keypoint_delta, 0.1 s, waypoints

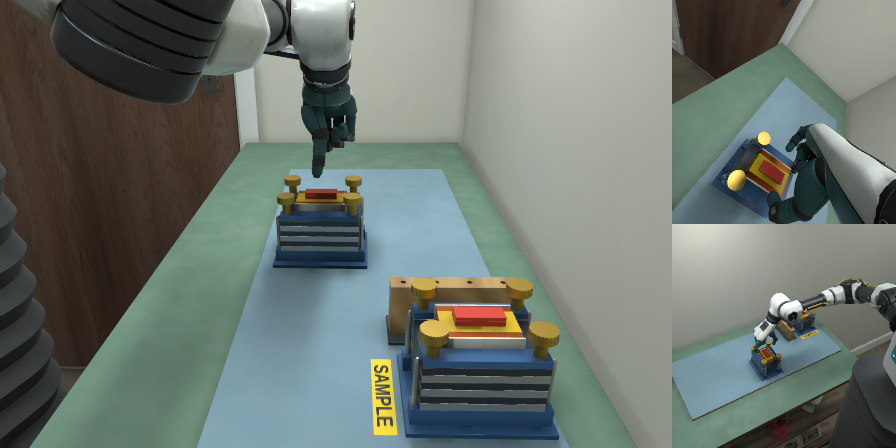R -29 250 753, 0 99 -14, 2 14 99, 41, tips 15 8 117, 15 85 118, 6 44 74, -10 40 66, -22 39 59. Base. Camera 398, -1 41 91, 100 1 0

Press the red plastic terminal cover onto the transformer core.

R449443516498484468498502473t500500500i500500500m500500500r500500500l501500499 B500501500
